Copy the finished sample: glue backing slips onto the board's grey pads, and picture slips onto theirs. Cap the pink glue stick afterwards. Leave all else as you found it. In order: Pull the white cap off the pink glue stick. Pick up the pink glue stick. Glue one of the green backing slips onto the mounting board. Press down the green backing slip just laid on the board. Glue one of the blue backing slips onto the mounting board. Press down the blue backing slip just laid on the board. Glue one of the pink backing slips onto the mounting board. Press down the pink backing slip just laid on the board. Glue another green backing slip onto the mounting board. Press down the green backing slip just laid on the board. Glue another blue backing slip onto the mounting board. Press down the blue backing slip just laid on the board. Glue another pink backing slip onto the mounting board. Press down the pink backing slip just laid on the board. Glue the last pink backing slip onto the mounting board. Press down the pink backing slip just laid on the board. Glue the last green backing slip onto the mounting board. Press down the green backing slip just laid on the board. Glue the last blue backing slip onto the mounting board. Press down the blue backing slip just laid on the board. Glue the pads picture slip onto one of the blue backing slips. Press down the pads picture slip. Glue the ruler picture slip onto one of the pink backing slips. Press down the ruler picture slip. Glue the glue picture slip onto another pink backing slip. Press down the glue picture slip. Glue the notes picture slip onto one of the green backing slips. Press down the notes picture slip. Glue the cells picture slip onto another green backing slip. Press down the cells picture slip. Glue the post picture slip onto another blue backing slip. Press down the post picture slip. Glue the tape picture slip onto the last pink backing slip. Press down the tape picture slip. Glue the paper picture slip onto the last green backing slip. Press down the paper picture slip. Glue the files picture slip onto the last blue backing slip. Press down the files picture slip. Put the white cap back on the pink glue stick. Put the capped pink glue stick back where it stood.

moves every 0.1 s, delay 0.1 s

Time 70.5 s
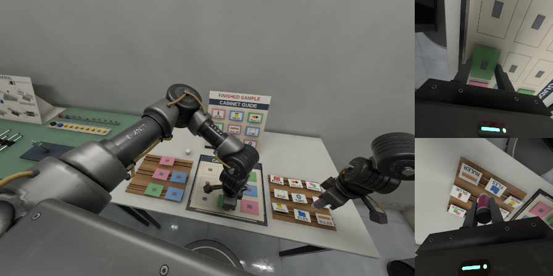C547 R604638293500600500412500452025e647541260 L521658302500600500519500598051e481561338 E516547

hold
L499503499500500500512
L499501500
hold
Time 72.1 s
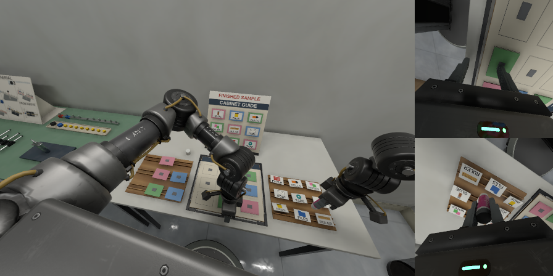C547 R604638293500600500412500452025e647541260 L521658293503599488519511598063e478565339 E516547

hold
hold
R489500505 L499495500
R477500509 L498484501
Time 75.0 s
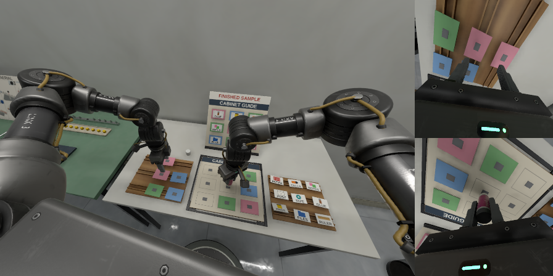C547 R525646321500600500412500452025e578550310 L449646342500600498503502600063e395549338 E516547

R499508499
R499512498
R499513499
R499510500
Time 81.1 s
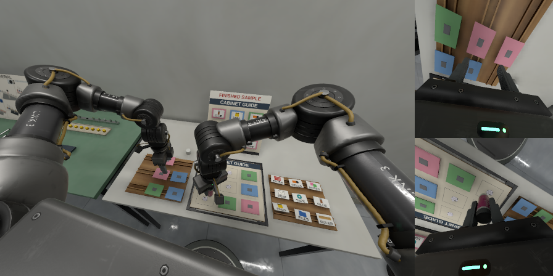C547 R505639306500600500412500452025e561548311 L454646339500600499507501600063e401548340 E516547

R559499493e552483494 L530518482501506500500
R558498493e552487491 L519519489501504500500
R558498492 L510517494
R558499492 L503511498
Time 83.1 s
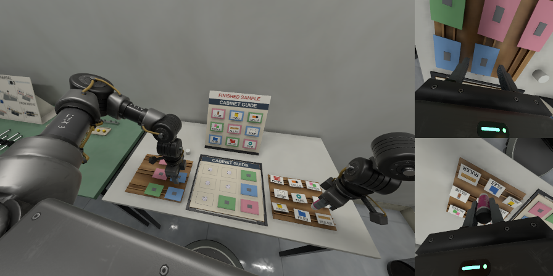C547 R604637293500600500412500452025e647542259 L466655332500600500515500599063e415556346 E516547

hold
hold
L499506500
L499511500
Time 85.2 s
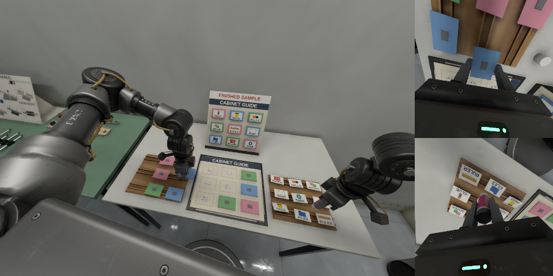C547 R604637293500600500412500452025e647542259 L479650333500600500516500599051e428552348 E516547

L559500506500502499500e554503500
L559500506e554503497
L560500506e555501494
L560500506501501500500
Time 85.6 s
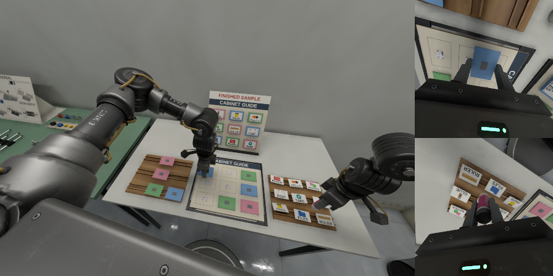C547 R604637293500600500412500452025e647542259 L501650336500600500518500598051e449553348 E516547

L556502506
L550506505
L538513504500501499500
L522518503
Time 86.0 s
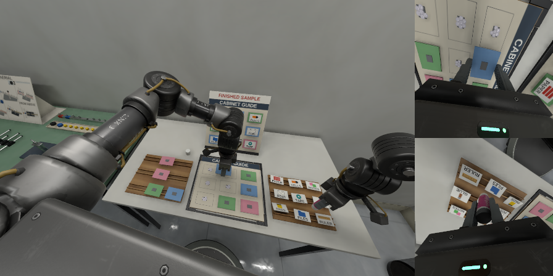C547 R604637293500600500412500452025e647542259 L522651338500600500519500598051e468555344 E516547

L509518502
L502510501
hold
hold
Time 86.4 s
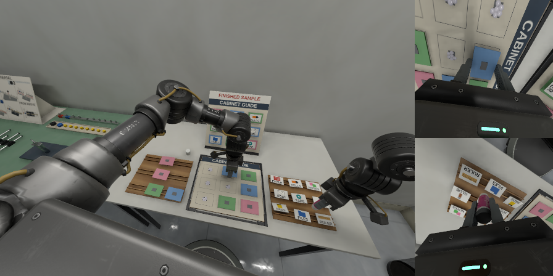C547 R604637293500600500412500452025e647542259 L528657338500600500519500598051e474560341 E516547

hold
hold
L499506500500499500500
L499511500
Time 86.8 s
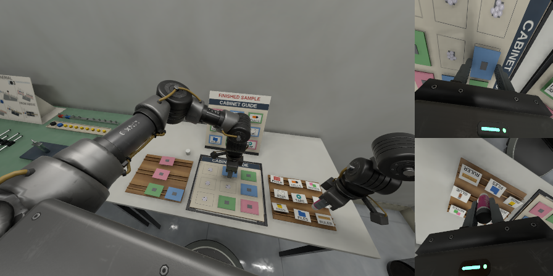C547 R604637293500600500412500452025e647542259 L528657338500600500519500598051e474560341 E516547

L499511499500499500500
L500505500500499500512
hold
hold
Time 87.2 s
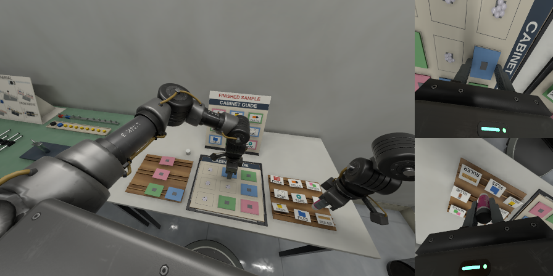C547 R604637293500600500412500452025e647542260 L528660339500600500518500598051e474562341 E516547

hold
L500499499
L500493497
L500487493498500499500
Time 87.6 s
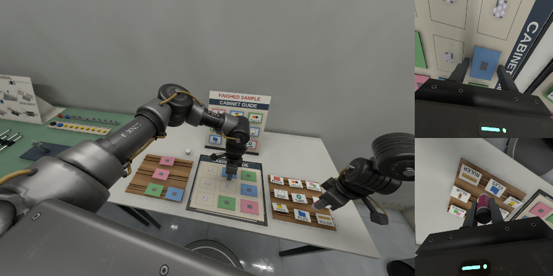C547 R604637293500600500412500452025e647542259 L528660338500600500518500598063e474562341 E516547

L499486483493501499500
L498490474489501498500e491497504
L498496476490501498500
L499502484494500499500
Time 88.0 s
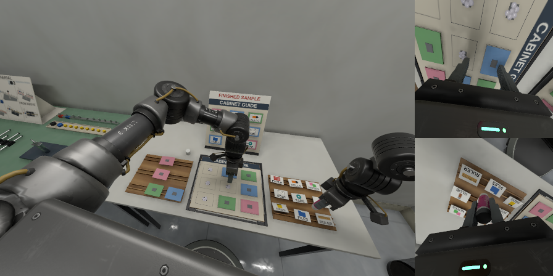C547 R604637293500600500412500452025e647542259 L528656331502600491519509598063e472560342 E516547

L500509493
L500513498
L500511500
hold
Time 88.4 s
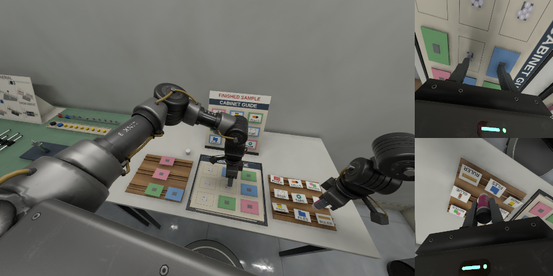C547 R604637293500600500412500452025e647542260 L528658329502599488519511598063e471562342 E516547

hold
L499507500498500500500
hold
hold
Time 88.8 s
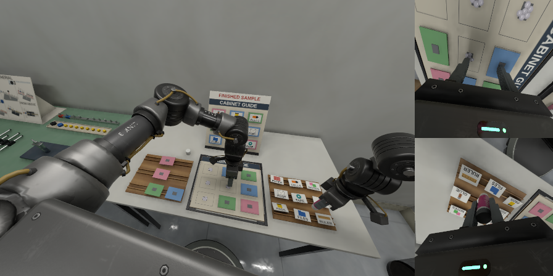C547 R604637293500600500412500452025e647542260 L528658329503599489519510598063e472562343 E516547

L499496500
L496486500
L486479502
R500499500 L473479502500500500500
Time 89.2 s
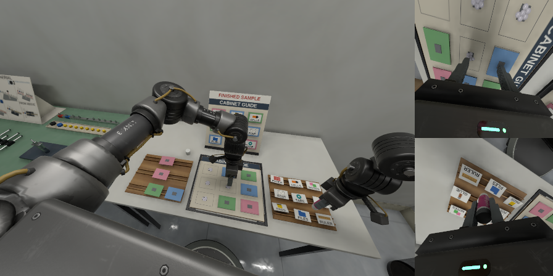C547 R604637293500600500412500452025e647542259 L527655329502599488519512598063e470561342 E516547

L458486503501501500500e461485511
L447494504502501500500
L442499505502501501500
L441501505
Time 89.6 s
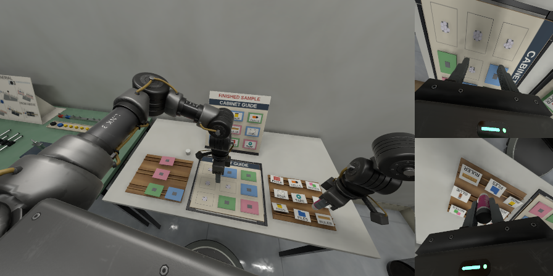C547 R604637293500600500412500452025e647542259 L511651331503599490519510598063e458556347 E516547

L441501505502501501500
L440500505
L440500504502501501500e446494499
L441500505502501501500e446493496
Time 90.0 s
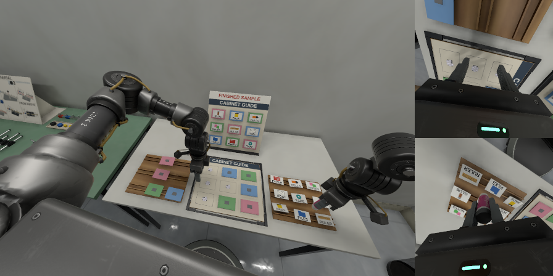C547 R604637293500600500412500452025e647542259 L489651332502600492520507598063e437555348 E516547

L441500505502501501500e445494492
L441500505502501500500e441497487
L440501504502501501500e441497485
L441501504502501501500e443498481
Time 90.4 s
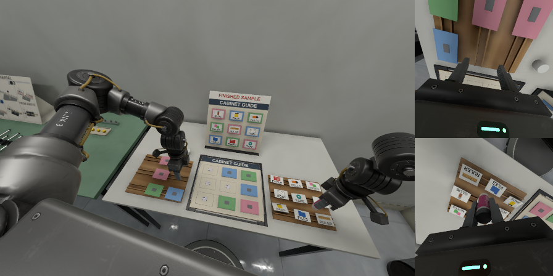C547 R604637293500600500412500452025e647542259 L467650334501600495522505598063e416553346 E516547

L445501504502500501500e448498479
L451505504502500501500e454501479
L465510503
L480515501
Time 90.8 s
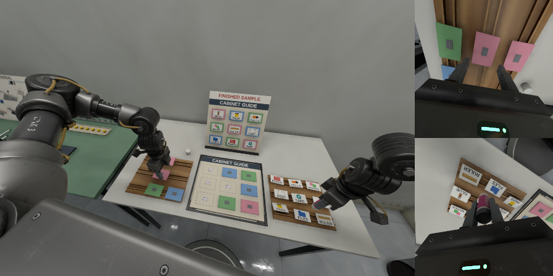C547 R604637293500600500412500452025e647542259 L447652336500600497522502598063e396553338 E516547

L492513500
hold
hold
hold
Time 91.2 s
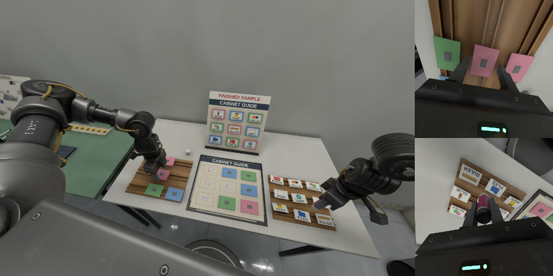C547 R604638293500600500412500452025e647542259 L443656336500600498522502597063e391556336 E516547

L499504500502500500500
L499508500503500500500
L499508500
hold
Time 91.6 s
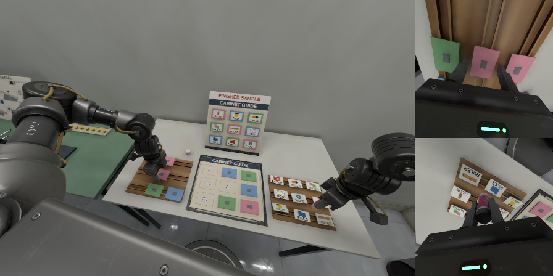C547 R604638293500600500412500452025e647542259 L443658336500600500522500598063e391557336 E516547

hold
hold
L500500499500500500484
hold
hold
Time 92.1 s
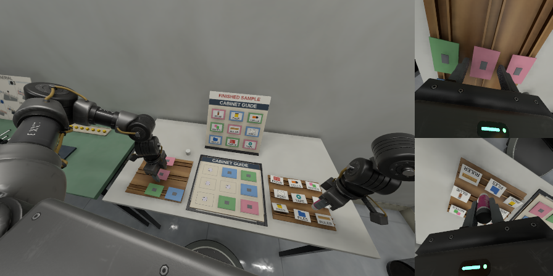C547 R604638293500600500412500452025e647542259 L443658336500600500522500598063e391557336 E516547

hold
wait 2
L500498500
L501489500
L505480499
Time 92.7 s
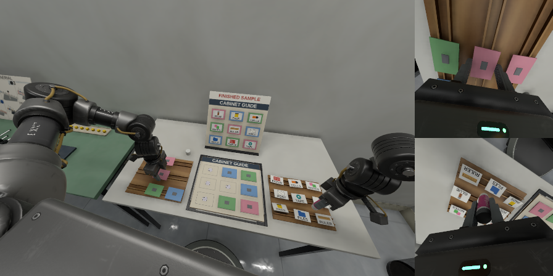C547 R604638293500600500412500452025e647542259 L443658336500600500522500598051e391557336 E516547

L517478497
L531483494
L545491491500500500500e546495522
L554497490e557498524
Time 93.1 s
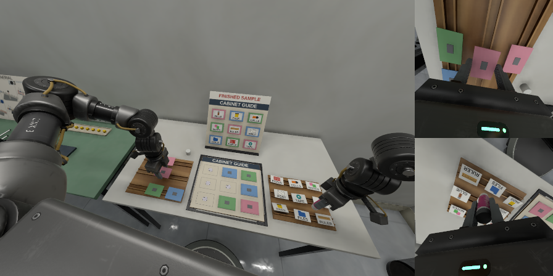C547 R604638293500600500412500452025e647542260 L449651335500600500522500598051e396554338 E516547

Re500498500 L558499489e562500522
L558500489500499499500e563503518
L557500488e562502513
L557500488
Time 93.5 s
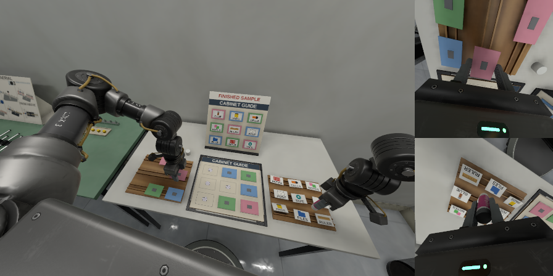C547 R604638293500600500412500452025e647542259 L469651331500600500522500598051e418553346 E516547

L558499489
L557499489500499500500
L557500489
L558500489
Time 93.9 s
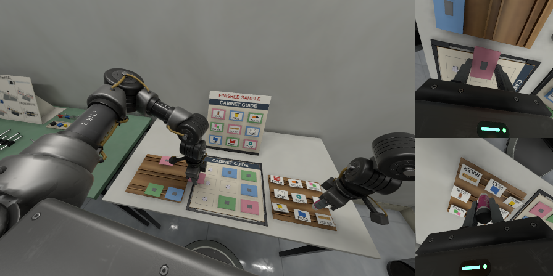C547 R604637293500600500412500452025e647542259 L491650327500600500521500598051e441554348 E516547

L557500489e557501491
L556500489e556500489
L550504490500499500500
L543510491
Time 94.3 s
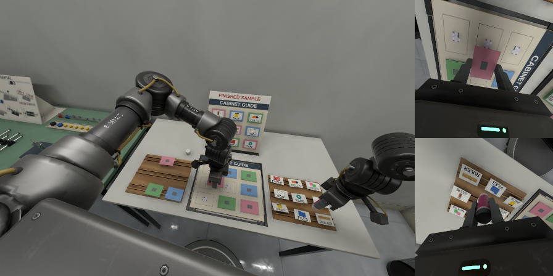C547 R604637293500600500412500452025e647542259 L512650322500600500520500598051e463555345 E516547

L528516495
L514519497500500499500
L504514500
hold
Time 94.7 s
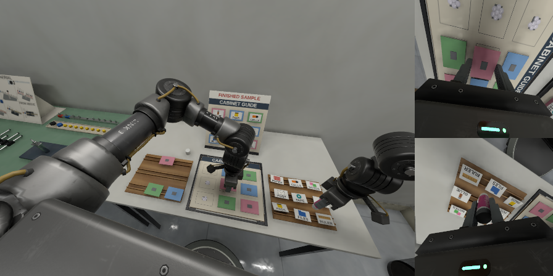C547 R604637293500600500412500452025e647541259 L524655320500600500519500598051e474559341 E516547

hold
hold
L499505501
L499510502500499500500
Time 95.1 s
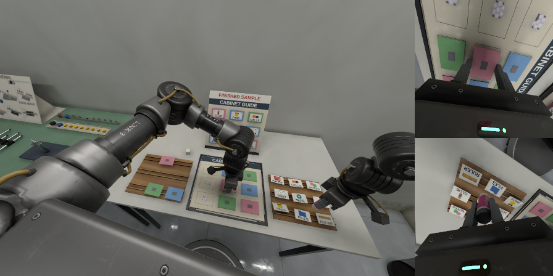C547 R604637293500600500412500452025e647541259 L525656320500600500519500598051e475560341 E516547

L498510501
L499505500500499500512
hold
L500501500
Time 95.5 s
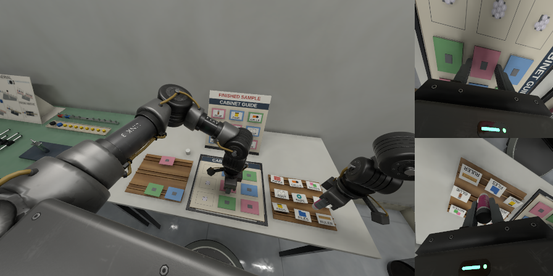C547 R604637293500600500412500452025e647541259 L524659320500600500518500598051e474562341 E516547

hold
L500498500
L500493497
L500488493498500499500
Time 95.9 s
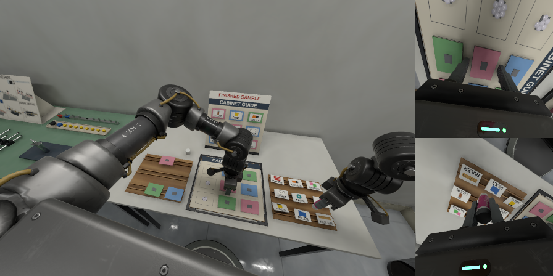C547 R604637293500600500412500452025e647541259 L524659320500600500518500598063e474563341 E516547

L500487483493501498500
L498491474489501498500
L498497475490501498500
L499503483494500499500
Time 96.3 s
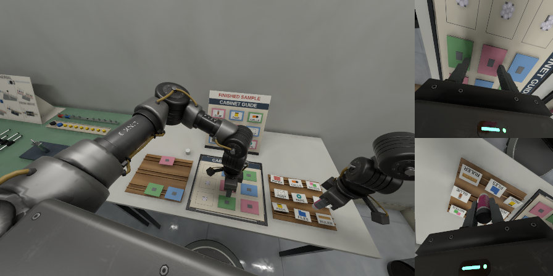C547 R604637293500600500412500452025e647541259 L524655315502600493519506598063e472561342 E516547

L500509493
L500512498499500500500e500506499
L500510500
hold
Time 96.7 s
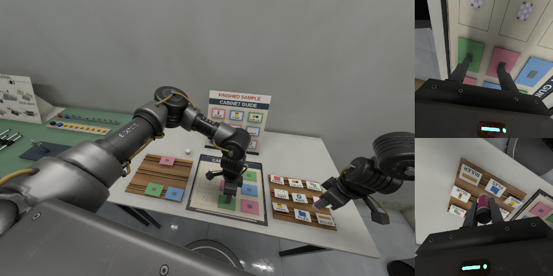C547 R604637293500600500412500452025e647541259 L524657311503599488519511597063e471564342 E516547

hold
hold
hold
L499495500
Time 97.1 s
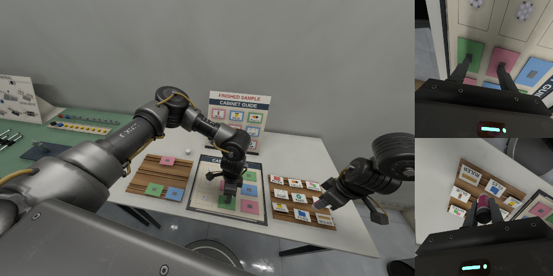C547 R604637293500600500412500452025e647542260 L524658311503599489519510598063e472564342 E516547

L497484502
L487478508
L474479515500499500500
L459488522501499501500
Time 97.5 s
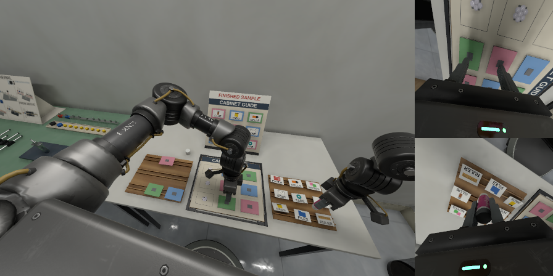C547 R604637293500600500412500452025e647542259 L523653312503599488519511597063e469561343 E516547

L451495528502499501500
L447500531e448491510
L447501531502499501500
L446500531502499501500
